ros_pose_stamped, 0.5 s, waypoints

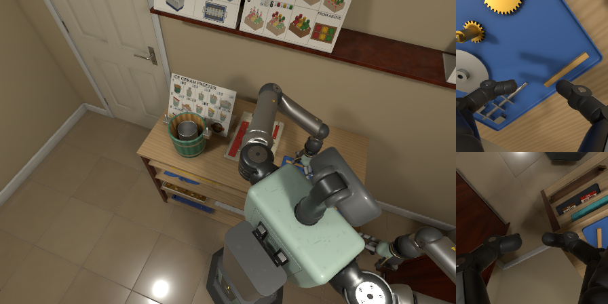R 376 -265 221, -1 0 -100, -9 100 0, 22, tips 0 -20 128, 23 103 129, 0 19 130, -23 102 130. L 470 245 124, 0 -2 -100, 25 97 -2, 44, tips 0 38 136, 23 -102 129, 0 -24 131, -23 -102 129. Base. Camera -261 -51 1327, 32 42 -85, 82 -57 3
right_pose: {position: {x: 0.3756, y: -0.2647, z: 0.2206}, orientation: {x: 0.046, y: -0.999, z: 0.000, w: 0.003}}
right_gripper: {position: 0.0216}
right_thumb: {thumb_x: 0.0000, thumb_y: -0.0205, thumb_z: 0.1285}
right_index: {index_x: 0.0230, index_y: 0.1028, index_z: 0.1290}
right_middle: {middle_x: 0.0000, middle_y: 0.0188, middle_z: 0.1305}
right_ring: {ring_x: -0.0230, ring_y: 0.1017, ring_z: 0.1301}
left_pose: {position: {x: 0.4700, y: 0.2451, z: 0.1245}, orientation: {x: 0.126, y: 0.992, z: -0.009, w: 0.001}}
left_gripper: {position: 0.0442}
left_thumb: {thumb_x: 0.0000, thumb_y: 0.0377, thumb_z: 0.1361}
left_index: {index_x: 0.0230, index_y: -0.1022, index_z: 0.1287}
left_middle: {middle_x: 0.0000, middle_y: -0.0242, middle_z: 0.1308}
left_ring: {ring_x: -0.0230, ring_y: -0.1022, ring_z: 0.1287}
base: {forward: 0.0000, left: 0.0000, turn_left: 0.000}

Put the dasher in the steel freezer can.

right_pose: {position: {x: 0.3756, y: -0.2648, z: 0.2207}, orientation: {x: 0.046, y: -0.999, z: 0.000, w: 0.003}}
right_gripper: {position: 0.0214}
right_thumb: {thumb_x: 0.0000, thumb_y: -0.0207, thumb_z: 0.1283}
right_index: {index_x: 0.0230, index_y: 0.1025, index_z: 0.1293}
right_middle: {middle_x: 0.0000, middle_y: 0.0189, middle_z: 0.1304}
right_ring: {ring_x: -0.0230, ring_y: 0.1022, ring_z: 0.1288}
left_pose: {position: {x: 0.4995, y: 0.2408, z: 0.0925}, orientation: {x: -0.334, y: 0.942, z: -0.016, w: 0.010}}
left_gripper: {position: 0.0260}
left_thumb: {thumb_x: 0.0000, thumb_y: 0.0233, thumb_z: 0.1291}
left_index: {index_x: 0.0230, index_y: -0.1020, index_z: 0.1295}
left_middle: {middle_x: 0.0000, middle_y: -0.0200, middle_z: 0.1308}
left_ring: {ring_x: -0.0230, ring_y: -0.1020, ring_z: 0.1295}
base: {forward: -0.0001, left: 0.0001, turn_left: 0.000}
